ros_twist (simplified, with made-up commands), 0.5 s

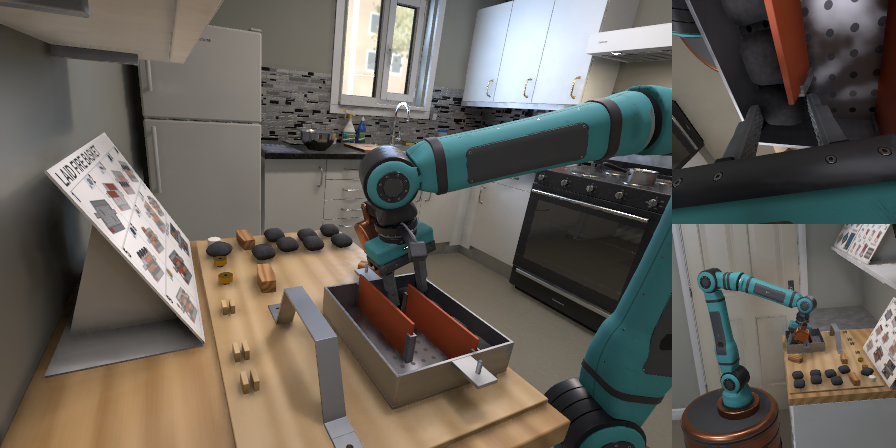R 448 -107 43, -32 -7 -95, 92 21 -33, 50. Camera 716 420 355, -22 -92 -32, -98 20 7

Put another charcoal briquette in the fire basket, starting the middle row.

twist: {linear: {x: 0.050, y: -0.054, z: 0.129}, angular: {x: 0.01, y: -0.06, z: 0.03}}
gripper: {position: 0.057}
